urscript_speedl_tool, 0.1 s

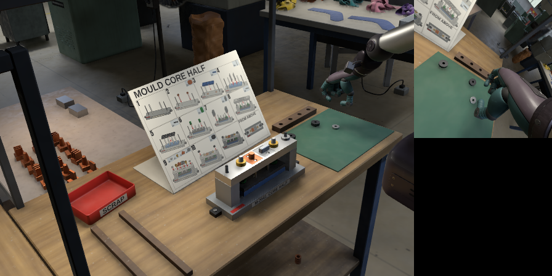R 379 605 1215, 0 100 -1, -64 0 77, 21, tips 17 22 106, 17 72 108, 6 43 74, -10 40 66, -21 39 60. Base. Camera 702, -3 50 86, 100 6 0

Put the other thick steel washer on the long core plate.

speedl(in_tool([-0.041, 0.000, 0.177, 0.00, 0.00, 0.00]), a=5)
rq_move(199)
set_thumb([0.000, 0.000, 0.000])
set_index([0.000, 0.000, 0.000])
set_middle([0.000, 0.000, 0.000])
set_ring([0.000, 0.000, 0.000])
set_little([0.000, 0.000, 0.000])
set_base([0.000, 0.000, 0.00])
